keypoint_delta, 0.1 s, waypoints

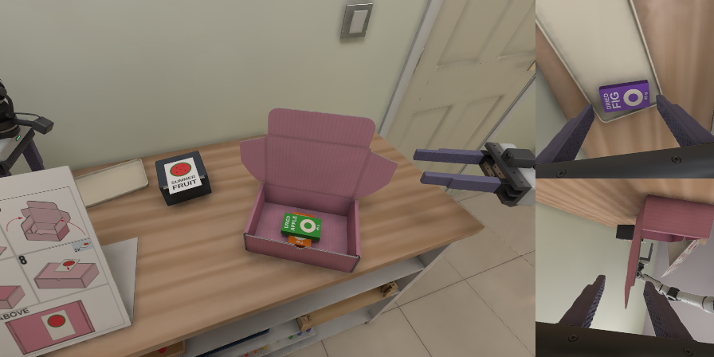R 319 323 362, -97 9 23, -23 0 -97, 62. L -585 435 402, -23 97 -6, 26 0 -96, 99. Base. Head 6 45. Camera 499, 0 70 71, 100 0 0

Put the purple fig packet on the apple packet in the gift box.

R500500501499500498500500497 L492542497499499499500501499 B500500500 E499500
